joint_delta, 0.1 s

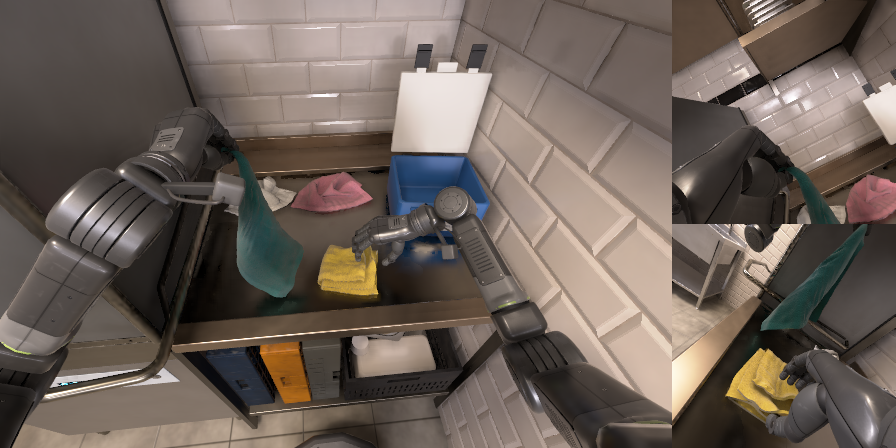R joints 31 21 -15 81 74 -85 -64, 489 -137 919, 4 25 -97, 17 95 26, 51, tips 15 14 124, 21 80 126, 4 80 125, -12 81 122, -27 83 109. L joints 47 33 -34 136 9 -82 54, 488 120 1227, 69 -22 -69, -72 -2 -70, 0, tips 13 -41 124, 22 -51 126, 2 -47 124, -12 -47 122, -27 -49 109. Torso joints 382. Base. Head -6 46. Camera 73 -8 1476, 69 -7 -72, -10 -100 0

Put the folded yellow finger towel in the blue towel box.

R498498495493494505495504t500497500i500503500m500503500r500503500l500503500 Lt507463480i497523488m502508496r500499500l500500500 B500500500 E500500
